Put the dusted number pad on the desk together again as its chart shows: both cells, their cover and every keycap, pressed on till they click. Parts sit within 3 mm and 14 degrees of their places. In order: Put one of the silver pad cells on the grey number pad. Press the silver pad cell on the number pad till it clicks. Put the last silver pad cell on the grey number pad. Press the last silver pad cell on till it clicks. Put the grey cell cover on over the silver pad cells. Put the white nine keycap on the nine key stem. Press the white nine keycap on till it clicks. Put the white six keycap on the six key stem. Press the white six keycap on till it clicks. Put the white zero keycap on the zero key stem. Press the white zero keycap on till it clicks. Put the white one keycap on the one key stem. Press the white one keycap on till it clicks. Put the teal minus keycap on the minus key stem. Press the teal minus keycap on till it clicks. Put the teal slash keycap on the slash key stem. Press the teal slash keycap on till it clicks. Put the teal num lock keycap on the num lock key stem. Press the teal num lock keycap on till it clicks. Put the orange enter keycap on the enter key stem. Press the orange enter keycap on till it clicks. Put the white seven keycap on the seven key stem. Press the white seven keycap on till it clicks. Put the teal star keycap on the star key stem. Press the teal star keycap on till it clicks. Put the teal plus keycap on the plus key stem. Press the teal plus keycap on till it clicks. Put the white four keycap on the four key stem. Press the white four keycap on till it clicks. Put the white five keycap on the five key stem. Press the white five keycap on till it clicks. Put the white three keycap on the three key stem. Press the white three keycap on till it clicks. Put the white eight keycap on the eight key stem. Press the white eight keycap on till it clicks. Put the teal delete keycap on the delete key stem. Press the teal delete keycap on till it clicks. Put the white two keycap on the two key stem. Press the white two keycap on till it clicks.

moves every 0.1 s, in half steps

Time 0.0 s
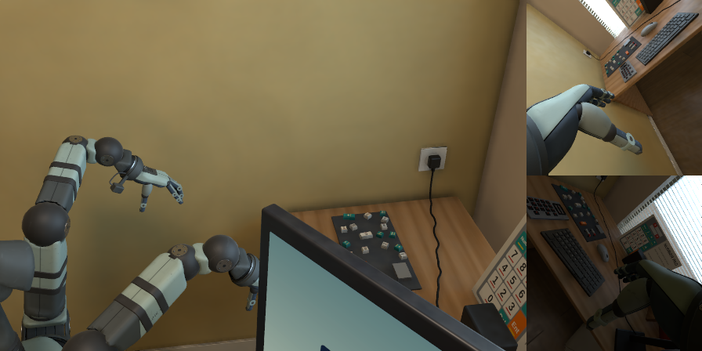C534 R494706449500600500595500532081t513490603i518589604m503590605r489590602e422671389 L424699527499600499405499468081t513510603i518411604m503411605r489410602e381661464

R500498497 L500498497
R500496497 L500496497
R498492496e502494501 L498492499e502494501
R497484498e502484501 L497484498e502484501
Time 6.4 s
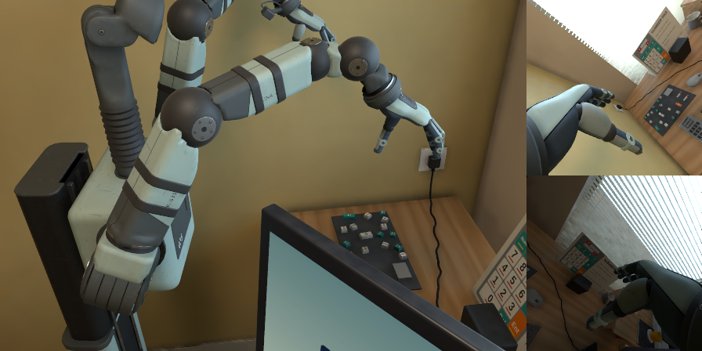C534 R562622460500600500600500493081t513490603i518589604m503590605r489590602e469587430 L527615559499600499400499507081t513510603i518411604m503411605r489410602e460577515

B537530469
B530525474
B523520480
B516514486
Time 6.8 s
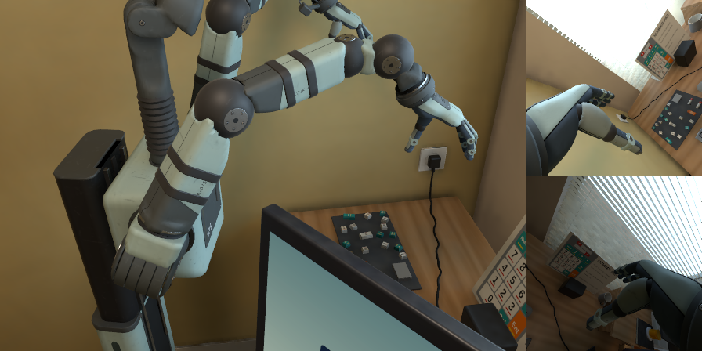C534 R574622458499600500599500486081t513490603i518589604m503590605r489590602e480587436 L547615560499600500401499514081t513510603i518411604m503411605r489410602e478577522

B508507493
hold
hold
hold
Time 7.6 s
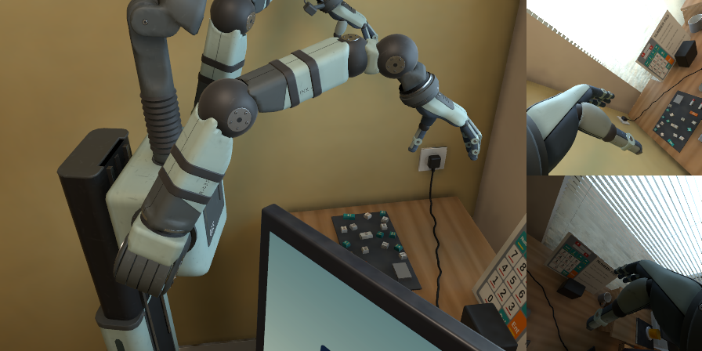C534 R575622458499600500599500485081t513490603i518589604m503590605r489590602e483587437 L549615560499600500401499515081t513510603i518411604m503411605r489410602e481577523

hold
hold
hold
E502503
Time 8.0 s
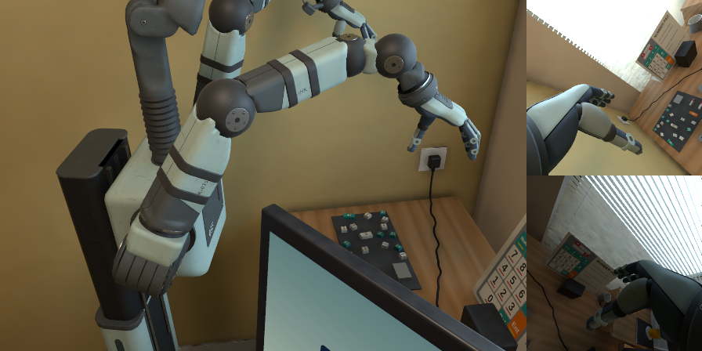C534 R574621458500600500599500485081t513490603i518589604m503590605r489590602e483587437 L548614560499600500401499515081t513510603i518411604m503411605r489410602e481577523

E511521
E525551
E540582
E549598
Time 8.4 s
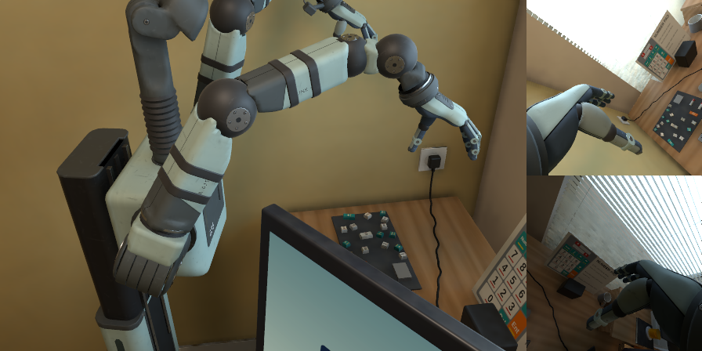C534 R575622458500600500599500485081t513490603i518589604m503590605r489590602e483587437 L548615560499600500401499515081t513510603i518411604m503411605r489410602e481577523

E547594
E534568
hold
hold
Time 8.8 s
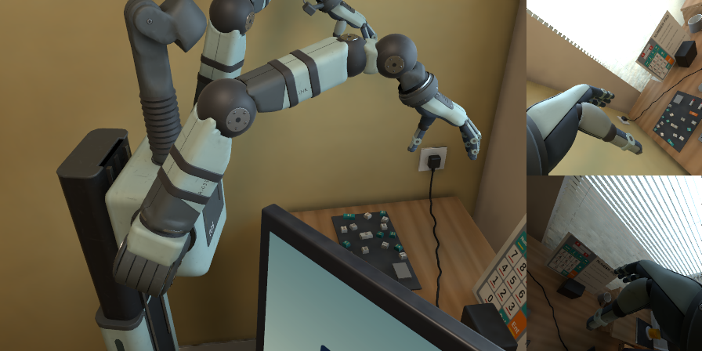C534 R575622458500600500599500485081t513490603i518589604m503590605r489590602e483587437 L548615560499600500401499515081t513510603i518411604m503411605r489410602e481577523

hold
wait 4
Lm500502500
Li498500500m500517498r500511501
Li496500500m500540486r500539494
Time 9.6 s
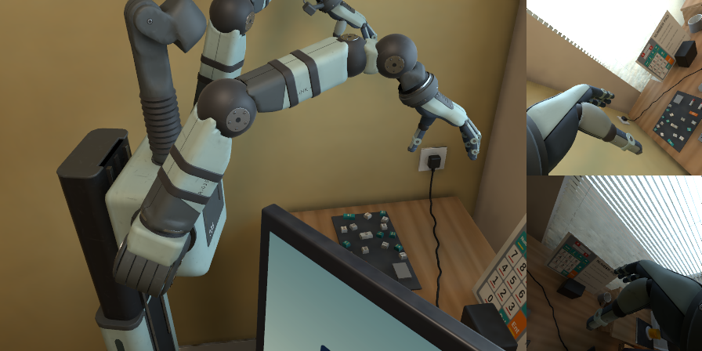C534 R575622458500600500599500485081t513490603i518589604m503590605r489590602e483587437 L548615560499600500401499515081t513510603i517411604m503416605r490413603e481577523

Li496500500m501547466r501551474
Li497500500m502532462r502539459
Lm501512473r502517462
Lr501504479
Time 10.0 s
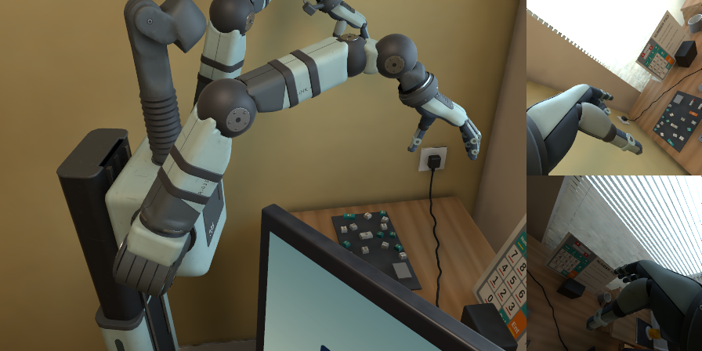C534 R575622458500600500599500485081t513490603i518589604m503590605r489590602e483587437 L548615560499600500401499515061t513510603i513411604m505463566r491466564e481577523

hold
Lt500499500r500500497
L498508495t500496501i500503501
L500520491501500498500t500493501i500507501e496500485
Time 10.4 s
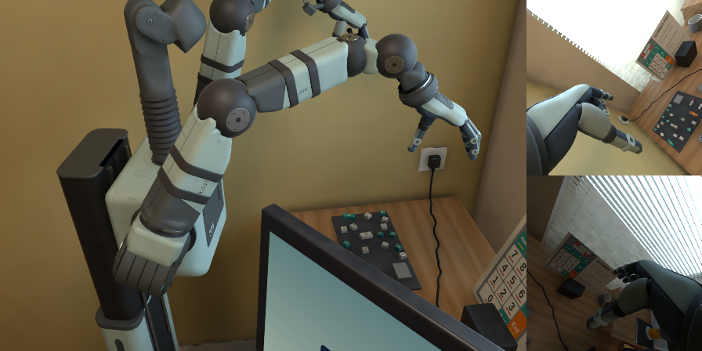C534 R575622458500600500599500485081t513490603i518589604m503590605r489590602e483587437 L548615560499600500401499515059t513509604i513412604m505463563r492466556e481577523

L502542481t500492498i500510497e502502468
L504566473t500490493i500510492
L507592466t500490489i500509489
L513610460t500490489i500509490
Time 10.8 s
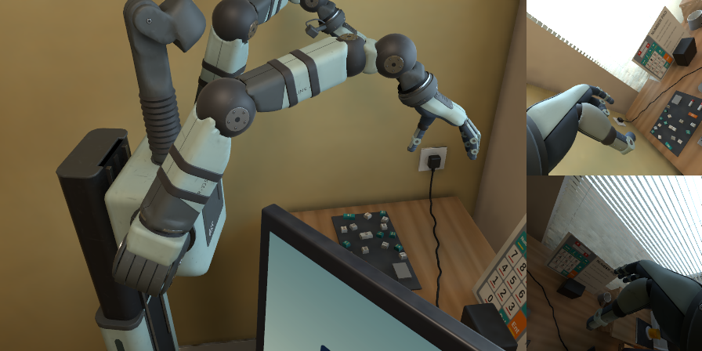C534 R574622458500600500599500485081t513490603i518589604m503590605r489590602e483587437 L550629555500600500401500515039t513496598i513426597m505463563r492466555e484579514

L514620456t500490492i500509494
L513624455501498498500t501489496i501509497
L510624456501496498500t501490499i501510500
L510624456500494500500i501505500e531524477
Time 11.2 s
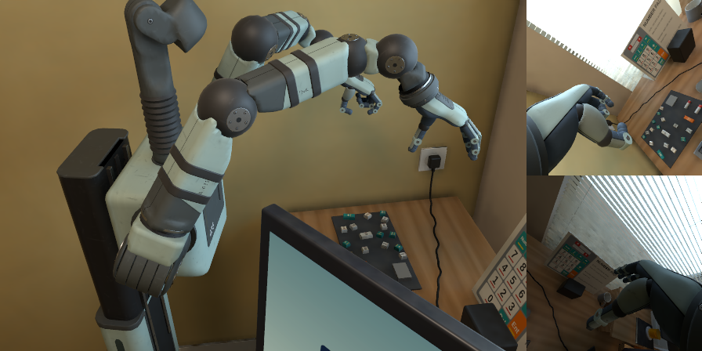C534 R575622458500600500599500485081t513490603i518589604m503590605r489590602e483587437 L553655546500600500401500514020t514483591i514438592m505463563r492466555e493585503

L513624455500492500500t500494500i500505500e523516493
L513624455498490499500t499502499i500503498m500500499e530518501
L513624455500488500500t499506500i500501500e540522508
L513624455500488500500t500503500i500501500e546522520
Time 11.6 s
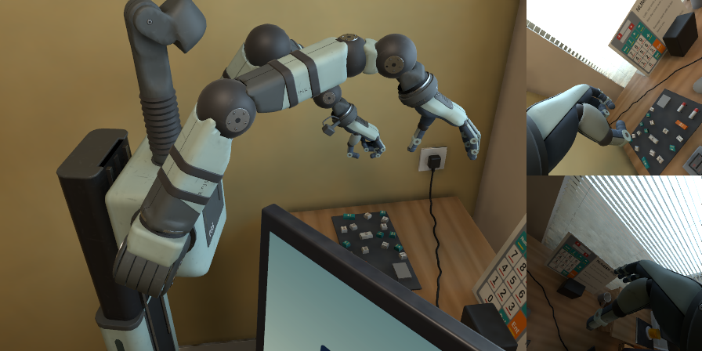C534 R574622458500600500599500485081t513490603i518589604m503590605r489590602e483587437 L556681537499600500400499507017t513482590i514443591m505463562r492466555e500589504

L514624453501488498500t501497500i500501501e556530527
L513624455499490497500e567546521
L512622452499490497500t500496500i500501500e575568501
L514622453500488500500t500493498i501508497m500500499r500500499e572580488
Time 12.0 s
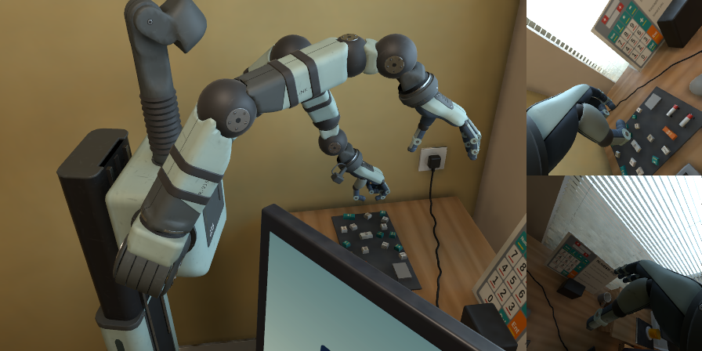C534 R575622458500600500599500485081t513490603i518589604m503590605r489590602e482587437 L560708528500600500400500499014t514479591i514443592m505463562r492466555e513598508

L512622452500488500500t500499500i500501500m500500501r500501500e568592479
L511622454500490500500i500498500r500500501e562600486
L509610458501490498500t500502501i499497501r500500501e549598481
L508594466499490497500e535590479
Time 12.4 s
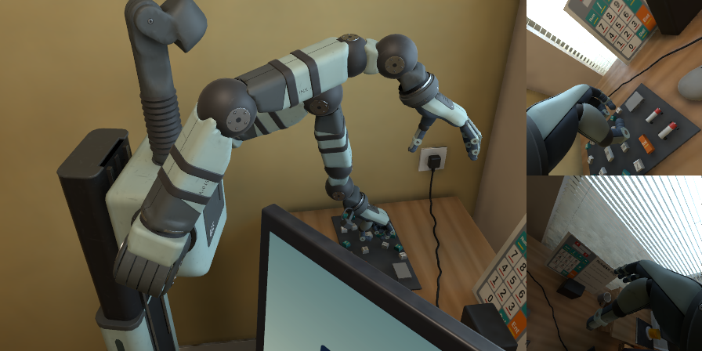C534 R575622458500600500599500485081t513490603i518589604m503590605r489590602e482587437 L563733519499600500400499491012t514478590i514444591m505463563r492466556e525617505

L506568474
L503546484500496500500e515546496
L502522492e509524504
L499508497e505510504
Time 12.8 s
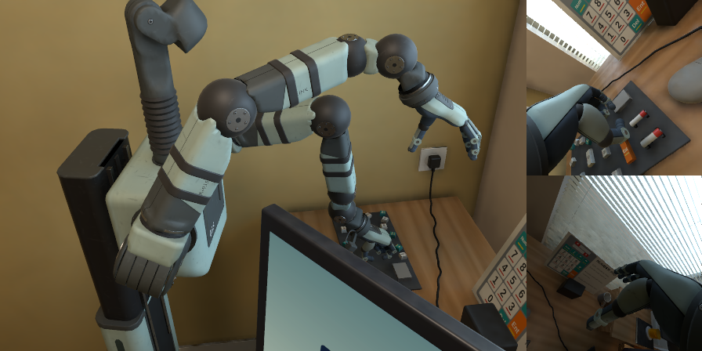C534 R575622458500600500599500485081t513490603i518589604m503590605r489590602e482587437 L564744515500600500401500488012t514478591i514444592m505463563r492466556e529628503

Le502506501
hold
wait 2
L496496498
hold
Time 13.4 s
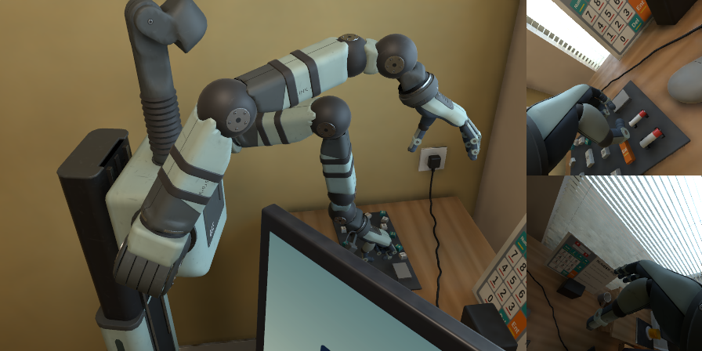C534 R575622458500600500599500485081t513490603i518589604m503590605r489590602e482587437 L564744515500600500401500488012t514478591i514444592m505463563r492466556e529628503

hold
hold
L500526496500502500500t500497500i500502500
L503552493500504500500i500501500
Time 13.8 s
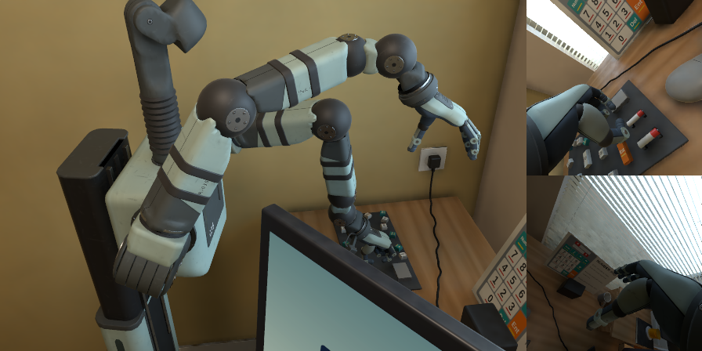C534 R574622458500600500599500485081t513490603i518589604m503590605r489590602e482587437 L564746515500600500401500489011t514477591i514444592m505463563r492466556e529629503

L503562493t501497499i501503499m500500499r500500499
L504554495501502498500t501500500i500501500m501500500
L500540496t500498500i500503500
L497526496t500499499i500502499
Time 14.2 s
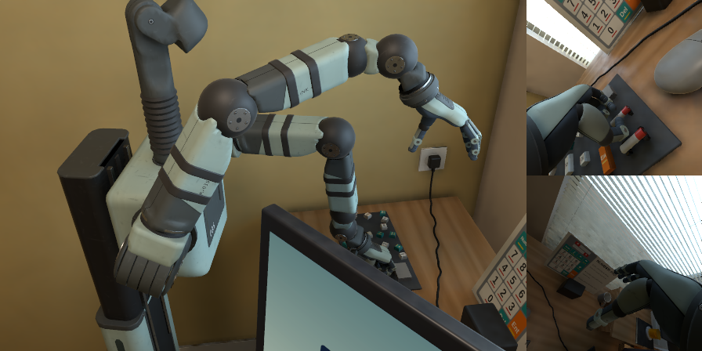C534 R575622458500600500599500485081t513490603i518589604m503590605r489590602e482587437 L565758514500600500400500490007t515475591i515447591m506463562r492466555e532641503

L498514499t500501500i500501500
L498508499t500498500i500503500m499500500r500500501
Lt500497501i500504501
Lt500496500i501505500
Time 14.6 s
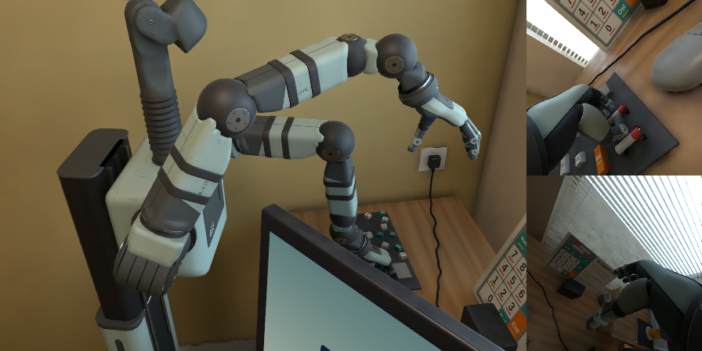C534 R575622458500600500599500485081t513490603i518589604m503590605r489590602e482587437 L565760514500600500400500490003t515472591i515450592m505464562r492466556e532643504

Lt500497500i501505500
Lt500497500i500503500
Lt500497500i500500499
Lt500500499i500502499
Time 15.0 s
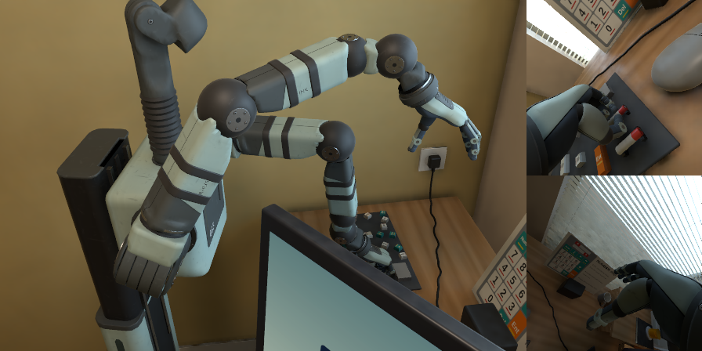C534 R575622458500600500599500485081t513490603i518589604m503590605r489590602e482587437 L565760514500600500400500490000t514470591i515451592m505464562r492466556e532643504

Lt501498498i501505497m500500499r500500498
Lt500496497i501508496m500500497
Lr500500497
Lt501494497m500500497
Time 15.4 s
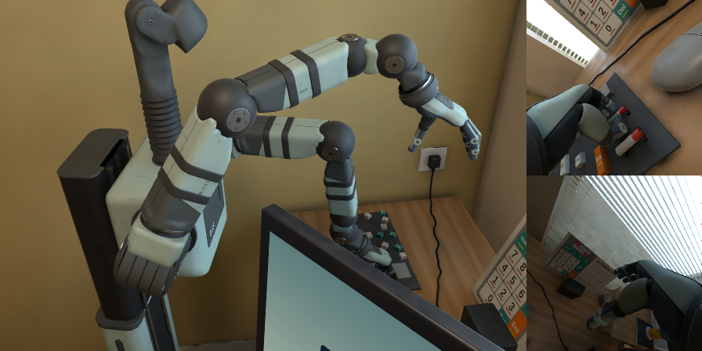C534 R575622458500600500599500485081t513490603i518589604m503590605r489590602e482587437 L565760514500600500400500490001t515471590i515452592m505463560r492466553e532643504

L497488501m500500497r500500498
L497478501500498500500r500500498
L495468502500490500500m500500497r500500498
L491468505500480500500
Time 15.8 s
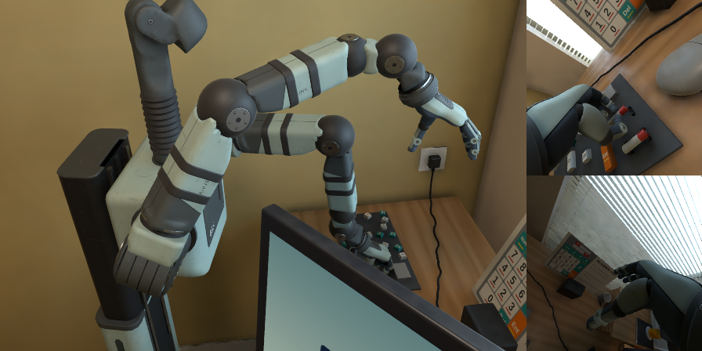C534 R575622458500600500599500485081t513490603i518589604m503590605r489590602e482587437 L564755514500600500401500486001t515471591i515453592m505463556r492466551e532640503

L485470513500460500500m500500498r500500498
L478478518500442500500m500500498r500500498
L471486524500422500500e495498487
L466494528499410502500m500499498r500499498e498510490
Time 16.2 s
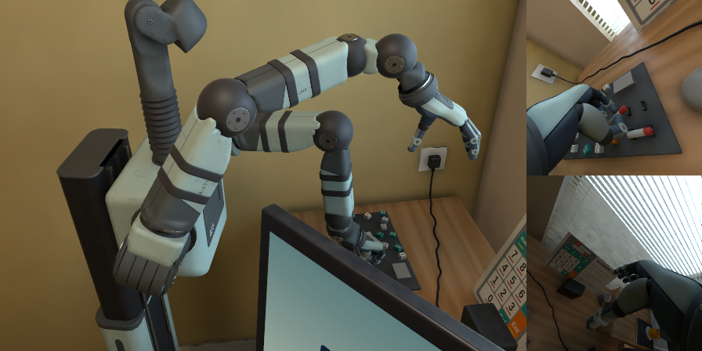C534 R575622458500600500599500485081t513490603i518589604m503590605r489590602e482587437 L561752518500600500413500450001t515471591i515453592m505463554r492466549e531636502

L465498532500402500500e501512498
L464500534500400500500
L464500534500400500500
L464500534500400500500i501506497r500499499
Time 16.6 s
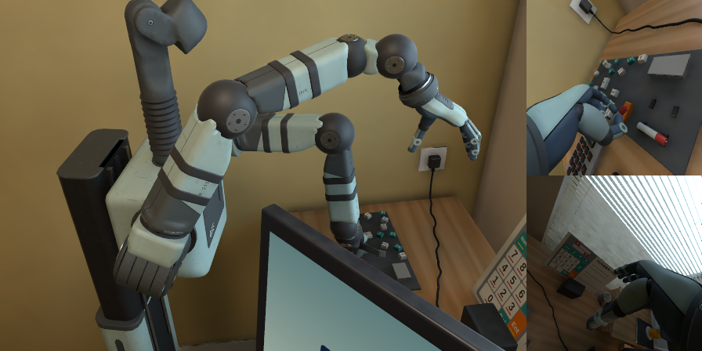C534 R575622458500600500599500485081t513490603i518589604m503590605r489590602e482587437 L552751525500600500475500403001t515471591i515453592m505462553r492465547e532638504

L464500534500400500500
L462500533499400502500
L464498534499402502500
L464500534499402502500
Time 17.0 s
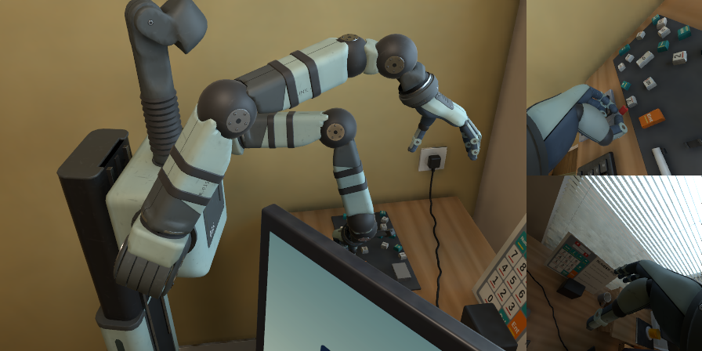C534 R575622458500600500599500485081t513490603i518589604m503590605r489590602e482587437 L545751532500600500545500411001t515471591i515453592m505462553r492464547e534642516

L462500533500402500500
L462498533500402500500
L464500534500402500500
L465502532498404499500
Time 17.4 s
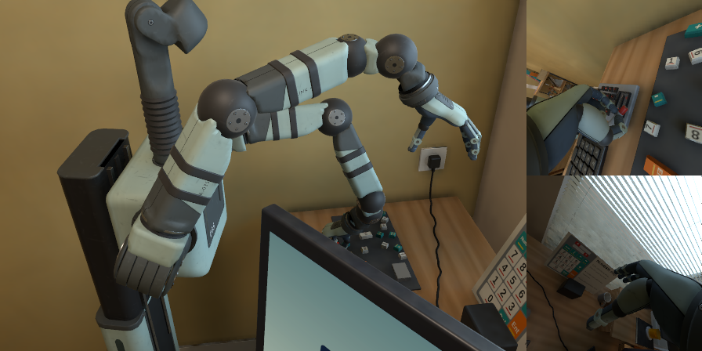C534 R575622458500600500599500485081t513490603i518589604m503590605r489590602e482587437 L537752538500600501593500463001t515471591i515453592m505462553r492464547e535645535

L469504527498416499500
L474504523499430502500
L480506515500450500500
L487506509500468500500
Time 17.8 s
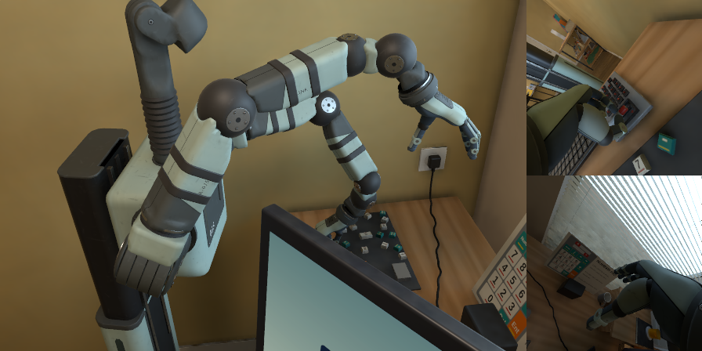C534 R575622458500600500599500485081t513490603i518589604m503590605r489590602e482587437 L533753543500600500600500508001t515471591i515453592m505462553r492464547e530648553

L492502503
L496500500500496500500
hold
L498498499t500493496
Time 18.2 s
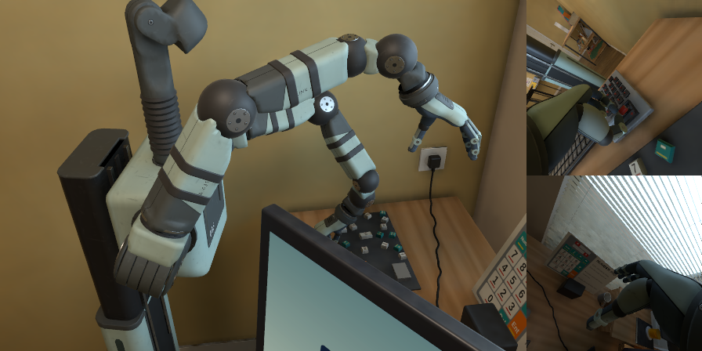C534 R575622458500600500599500485081t513490603i518589604m503590605r489590602e482587437 L532754543500600500599500512001t515471591i515453592m505462553r492464547e529648556

L498498499
L496504498500506500500
L494512495500512500500
L495514496
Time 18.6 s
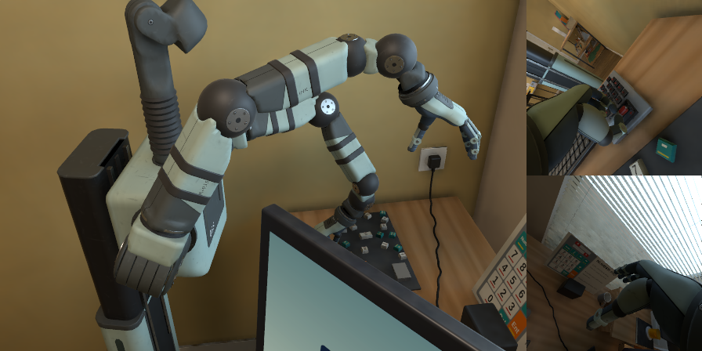C534 R575622458500600500599500485081t513490603i518589604m503590605r489590602e482587437 L532755543500600500600500507001t515471590i515453592m505462553r492464547e529649554

L496512498
L498508499
L498506499t500495497i501505498
Lt500498499i500502499
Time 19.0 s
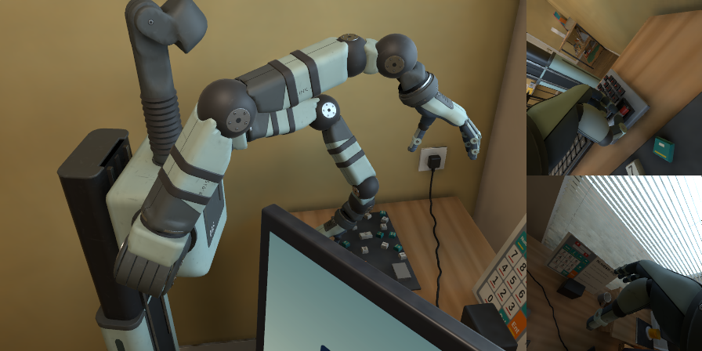C534 R575622458500600500599500485081t513490603i518589604m503590605r489590602e482587437 L532757543500600500600500506001t515471590i515453592m505462553r492464547e530651553

L496500498t500501500i500499500
hold
Lt500501500i500498500
Lt500501500i500498500
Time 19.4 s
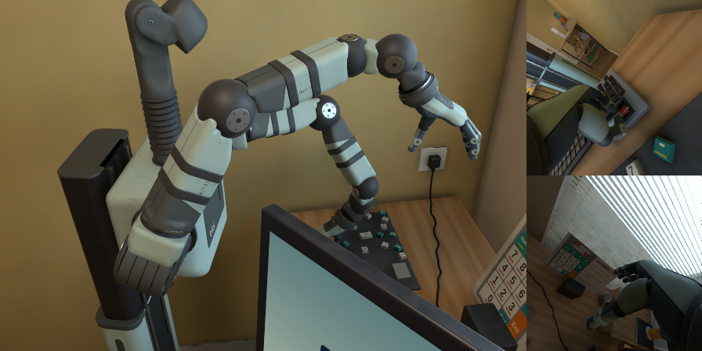C534 R575622458500600500599500485081t513490603i518589604m503590605r489590602e482587437 L532757542500600500600500506003t515473590i515452592m505462553r492464547e530651553

Lt500502500i500498500
hold
L498496499t500501500i500498500m500500502r500501501
L501490498t500499500m500501505r500501504
L502484496t500498500i500502500m500501509r500502509
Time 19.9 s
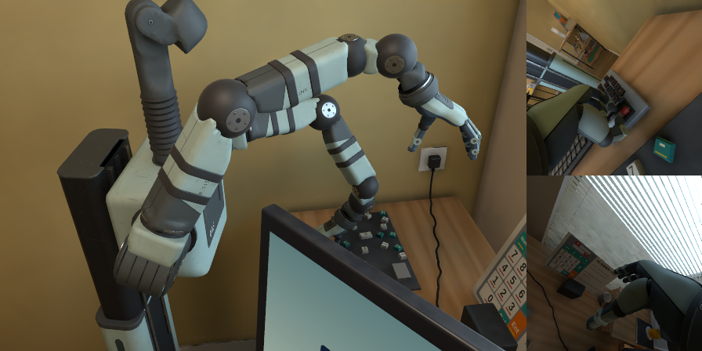C534 R575622458500600500599500485081t513490603i518589604m503590605r489590602e482587437 L532757542500600500600500506006t515474590i515449592m505463555r492465548e530651553

L500486496t500495500i500505500
Lt500495500
Lt500496500i500505500
Lt500497500i501505500
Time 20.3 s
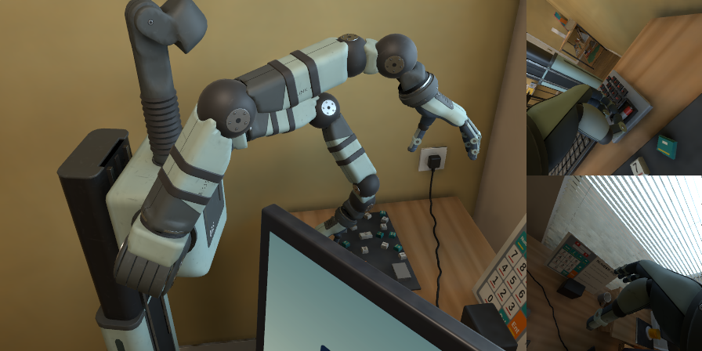C534 R575622458500600500599500485081t513490603i518589604m503590605r489590602e482587437 L532755542500600500600500506000t515469590i516454592m505464562r492466556e530650553

Lt500497500
L498500499t500497500
L498506499t500496500
L498512499t500500499i500502499
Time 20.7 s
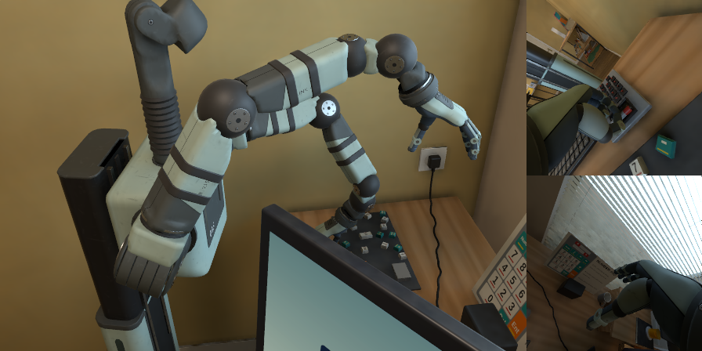C534 R575622458500600500599500485081t513490603i518589604m503590605r489590602e482587437 L532756542500600500600500506000t514466591i516457592m505464562r492466556e530650553

L498516499t500498498i500504497m500500499r500500498
L498520499t501496498i501506497m500500498
L498516499t501494497i501507496m500500497r500500497
L500512500
